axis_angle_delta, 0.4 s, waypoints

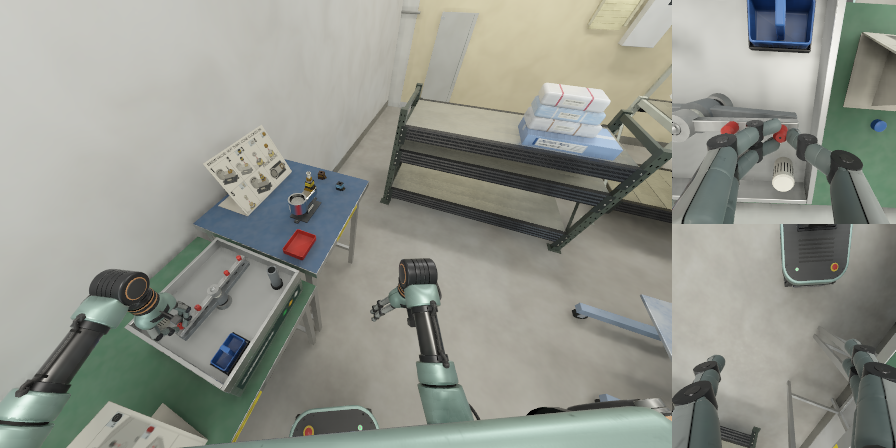R 395 -213 954, 0 0 -100, 0 100 0, 126, tips 0 -75 146, 12 74 147, -12 74 147. L 389 429 985, 0 0 -100, -88 47 0, 5, tips 0 11 145, 12 -11 146, -12 -12 146. Base. Camera 132 -4 1661, 67 -5 -74, -7 -100 0

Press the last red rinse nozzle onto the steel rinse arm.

right position: 0.0 0.0 0.0; rotation: 0.78 -0.62 -0.01 0.1
left position: -0.2 0.0 -0.4; rotation: 0.72 -0.06 0.69 0.5; gripper: 0.0; thumb: 0.0 -0.9 -0.3; index: 0.0 0.8 -0.3; middle: 0.0 0.6 -0.2
base: 0.0 0.0 0.0
